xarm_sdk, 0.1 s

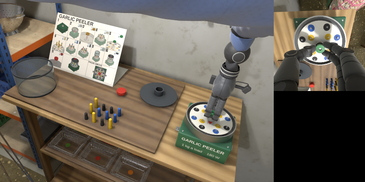R 800 -480 157, 0 1 -100, -95 -30 0, 17, tips 0 -21 177, 15 20 178, -15 19 177. Camera 114 -702 752, 57 53 -63, 72 -69 7
arm.set_servo_cartesian([800.4, -479.6, 157.4, -179.8, 0.2, -72.7])
arm.set_gripper_position(96)
arm.move_thumb(0.0, -20.6, 176.7)
arm.move_index(15.2, 19.5, 177.7)
arm.move_middle(-15.2, 18.7, 177.4)

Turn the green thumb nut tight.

arm.set_servo_cartesian([799.3, -481.3, 157.5, -179.8, 0.3, -97.7])
arm.set_gripper_position(12)
arm.move_thumb(0.0, -8.7, 172.5)
arm.move_index(15.2, 12.3, 175.5)
arm.move_middle(-15.2, 12.0, 174.6)
